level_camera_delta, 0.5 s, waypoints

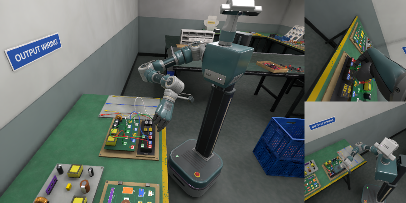R 58 526 584, -36 93 -5, -10 -10 -99, 0, tips 15 35 124, 16 55 125, 6 44 63, -10 41 57, -21 40 51. Base. Camera 1425, 3 54 84, 100 -5 0

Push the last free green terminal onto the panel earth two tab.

R417514511500501500500t501512496i502487495m500501499r499503498l500501499 B500500500
